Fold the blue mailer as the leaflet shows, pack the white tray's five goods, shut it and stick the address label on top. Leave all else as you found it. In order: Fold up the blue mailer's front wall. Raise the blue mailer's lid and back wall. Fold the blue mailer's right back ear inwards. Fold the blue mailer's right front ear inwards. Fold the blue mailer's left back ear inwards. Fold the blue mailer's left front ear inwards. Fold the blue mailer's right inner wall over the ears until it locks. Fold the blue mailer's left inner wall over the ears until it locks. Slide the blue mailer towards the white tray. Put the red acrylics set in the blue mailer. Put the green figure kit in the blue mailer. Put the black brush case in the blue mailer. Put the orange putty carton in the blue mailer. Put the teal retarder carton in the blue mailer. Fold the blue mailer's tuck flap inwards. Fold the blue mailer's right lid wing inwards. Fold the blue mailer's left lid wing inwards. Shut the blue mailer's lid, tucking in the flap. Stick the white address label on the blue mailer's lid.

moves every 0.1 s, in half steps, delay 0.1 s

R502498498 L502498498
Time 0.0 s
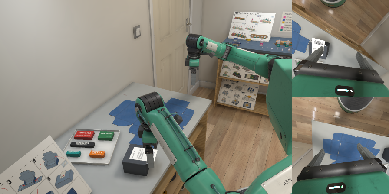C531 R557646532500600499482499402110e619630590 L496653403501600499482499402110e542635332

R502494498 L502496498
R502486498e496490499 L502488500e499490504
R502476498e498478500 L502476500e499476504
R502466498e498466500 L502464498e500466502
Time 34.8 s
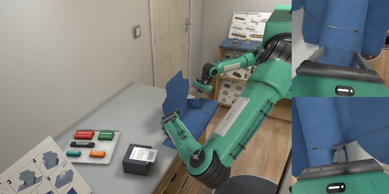C531 R564694545461591486422475557000e670646591 L532704477525588539585499447104e536633367

R454520457508502501500
R447528472
R447528488502500502500
R464518495
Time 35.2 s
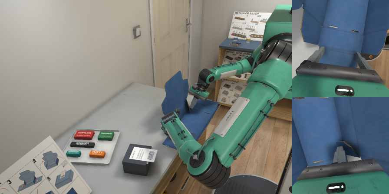C531 R555699539460591490422472557000e659652583 L532704477526588539585499447104e536633367

R492502501500500500500e490496503
R523488509
R546476517498500498500
R555462522
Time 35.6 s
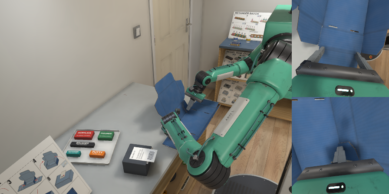C531 R555698540460591490422472557000e662650586 L532704477526588539585499447104e536632367

R553450526498498498500
R560446519497498493500
R574450509493498491500e549462537
R592468495490498488500e562462533
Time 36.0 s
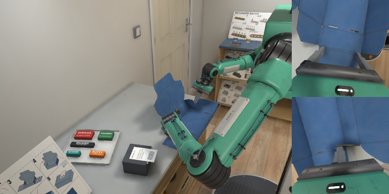C531 R568688544463592488421476557000e673643593 L532704477526588539585499447104e536632367

R604490483488498486500e572466522
R609500475488496486500e574468517
R609502473488496484500e575464515
R609508473486496484500e571460512
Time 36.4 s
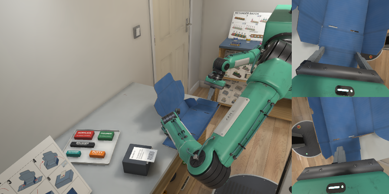C531 R591685541472594479418488556000e689636598 L532704477525588539585499447104e536633367

R599516474488496484500e565462509
R564540475492498489500e541488496
R524562477e515518482
R499574478e498534475
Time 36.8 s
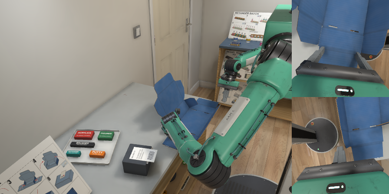C531 R608691536481594472417500555000e698633597 L532704477525588539585499447104e536632368

R488568484
R477532507
R463496529
R454476536
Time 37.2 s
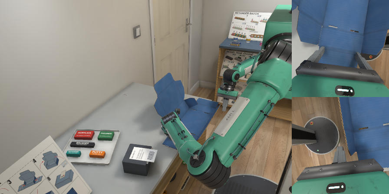C531 R604702535481594471417500555000e695637594 L532704477525588539585499447104e536632368

R452470527
R447470515502500498500
R441472500
R440478485502500498500
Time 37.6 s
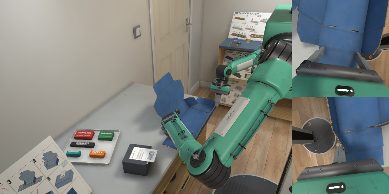C531 R594696540482594472416500555000e685640595 L532704477525588539585499447104e536632367

R441486475e435526487
R449496462502500498500e436528481
R456506455e443532474
R467514447502500500500e454534469
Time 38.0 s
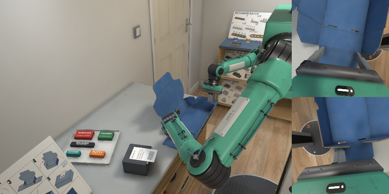C531 R582694535483595473417501555000e672646591 L532704477525588539585499447104e536632367

R478520444e466532467
R496524443e483528467
R512526445e496524471
R513518466e503514482
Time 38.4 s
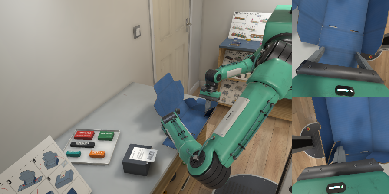C531 R579699523483595474417500555000e667652584 L532704477525588539585499447104e536633367

R503504492
R499490520
R498480544 L503522496497500504497
R498468556 L498500498
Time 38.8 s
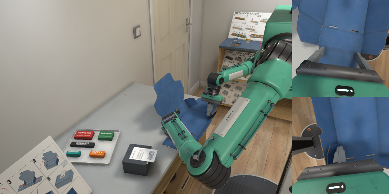C531 R580699523483595474417500555000e669651586 L532704477525588539585499447104e536633367

R502460555500500500514 L492476501499500504471
R512446554500500500508 L478464509505500507500
R522438560497500504519 L465468515509500509467
R522458572491500507500 L459478518511500510500
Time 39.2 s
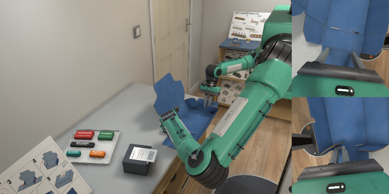C531 R581689536483595474417500555006e674643594 L528700478523588541585503447064e535631367

R520488584485500508540e563444539 L455482520511498510466
R516510585484500510525 L452484521511498510500
R512522572486500510529 L452486523509500509474
R510538546 L449488529509498509500
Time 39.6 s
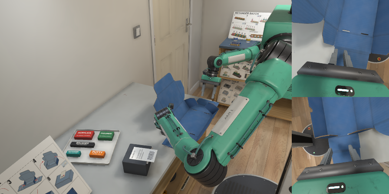C531 R585687553477591464416500555065e687633600 L518696482516586548585512449009e533631369

R505550521498500502528 L446492539507498507500e482508538
R503560505 L448504555e477516559
R502560500 L458514569
R502540498 L489530563
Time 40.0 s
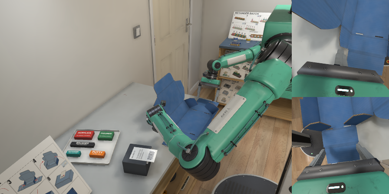C531 R585698557475589462416500555104e688635598 L507696493513585551585517450000e529634381

R502514500 L516536545
L519524523
L507508505
L502500498
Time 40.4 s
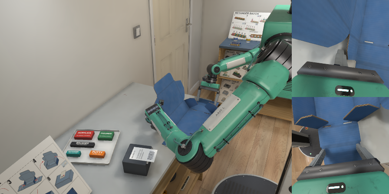C531 R585701557475589462416500555104e688636598 L508702501513585551585517450000e530638387

hold
R500500498
R503510496
R505522497500502500500 L505498497
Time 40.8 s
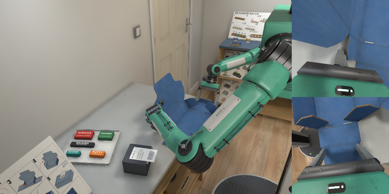C531 R585702557475589462416500555104e688636597 L508702501513585551585517450000e530638387

R505526497 L519500481499502496500
R503524496 L533500466495504493500
L543488468494502499500
L548474479493500505500
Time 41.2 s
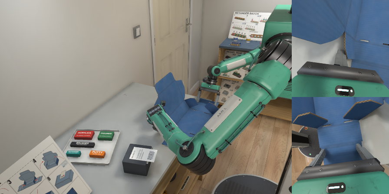C531 R585704557475589462417500555103e688637597 L512701496515586549584514448000e531637382

L552466491493500507500
L554466502493498509500
L557474514492498511500
L555482526492498511500
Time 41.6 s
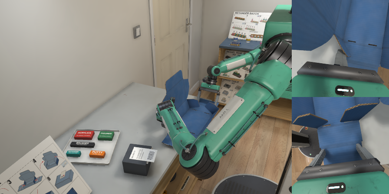C531 R585704557475589462417501555103e688637597 L524695495509589544584517448000e532637380

L549494535490498513500e500522544
R503524496 L544504543490498513500e500526555
L535512552495498509500e506532559
L524522556499498508500e509532560
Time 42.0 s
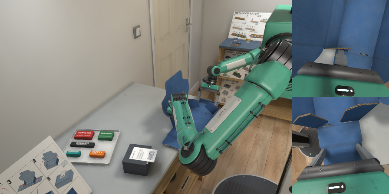C531 R585704557475589462417501555103e688637597 L534694503500592539583522448000e533643391

L508530556
L493530549
L491520531
L495504507
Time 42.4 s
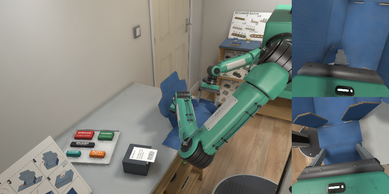C531 R585704557475589462417501555103e688637597 L535700514498592539583524449000e534647400

L499488476
L499474449498500498500
L496458441
L495446439498500498500e482462443
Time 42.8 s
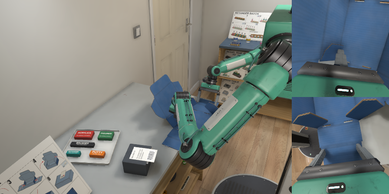C531 R585704557475589462417501555103e688637597 L535697507498592538583523449000e533644392

L508446432497502493500
L525454423495502491500
L547472414495502489500
L562492410494502487500
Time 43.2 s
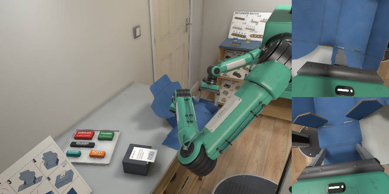C531 R585704557475589462417501555103e688637597 L538686492503593536583518448000e533636377

L566502407492504485500e517462422
L566502408494504485500e517456424
L568506411494502485500e521456426
L567516417492502485500e523460437
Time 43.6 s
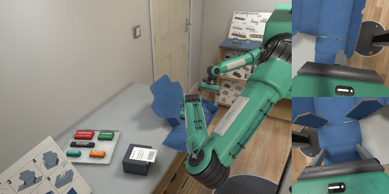C531 R585704557475589462417501555103e688637597 L552686471513594532583507445000e537627360

L550540451e521488469
L530564486
L519576509
L508570517
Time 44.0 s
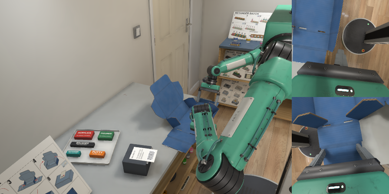C531 R585704557475589462417501555103e688637597 L561696463518594529583501444000e541629357

L483538520
L458498522
L450474527498500500500
L457466534
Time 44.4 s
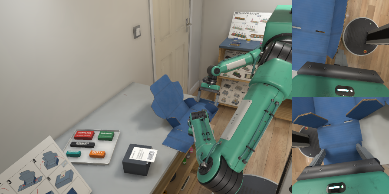C531 R585704557475589462417501555103e688637597 L556702467519594529583501444000e540632362

L467464544
L478470551498500502500
L492476557e480522558
L503482563498500502500
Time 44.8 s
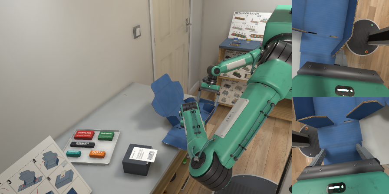C531 R585704557475589462417501555103e688637597 L550695477518594527583500444000e535635372

L513494563
L522504560498500502500
L535514552
L542522543
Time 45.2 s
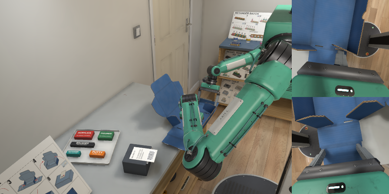C531 R585704557475589462417501555103e688637597 L553695490517595526583500444000e535643385

L551528526
L553528512
L534518503e511510506
L507504497
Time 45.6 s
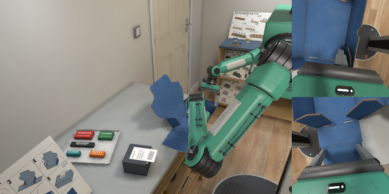C531 R585704557475589462417501555103e688637597 L563700495517595526583500444000e539648389

L479492491
R505520497502500500497 L456478482
R509492495506496503500 L447462474
R517464492514486504481 L451452475500500500514
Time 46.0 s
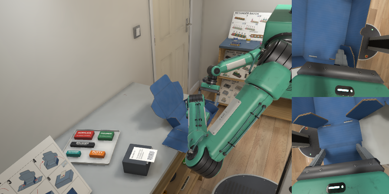C531 R586704557475589462416500555101e689636597 L557697492517595526583500444000e536643385

R530458488529462510500 L469442487500500500513
R544472488546440515484 L487442504500500500526
R550484487554430516500 L501462533e482500540
R550488487554430516484 L512486556500500500540e489516565
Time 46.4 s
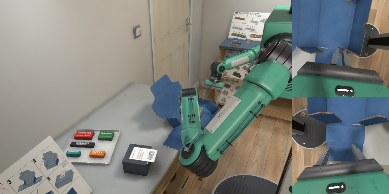C531 R593697555477595478404483523068e691631600 L551686491517595526583500444028e532640387

R551490485554428516500 L514496569500500500527e495522576
R548490487554428516484 L513504566500500500513
R549488485554428516500 L513530550
R547488483554430516484e521482505 L513558534
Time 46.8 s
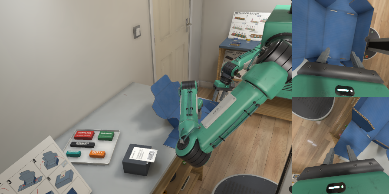C531 R603695552470595504412474461036e696627602 L554686505517595526583500444070e532645401

R541494484554430516500 L513576522
R529508492552436516500 L510576514
R520546503540460514500 L507548505
R512578512525488512500
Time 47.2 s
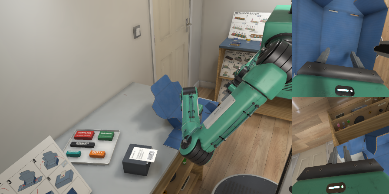C531 R611696550453586521445490417020e702626601 L556701510518595525583500444070e537650404

R507558509511500508500 L500500498
R502520502
hold
hold
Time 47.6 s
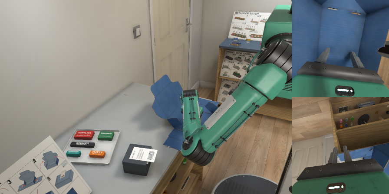C531 R612705552449582526446493416020e703629598 L556702510517595526583500444070e537650404

L505510495500498500500
L507520493500496500500e505502495
L505522493
R498502500 L500516498
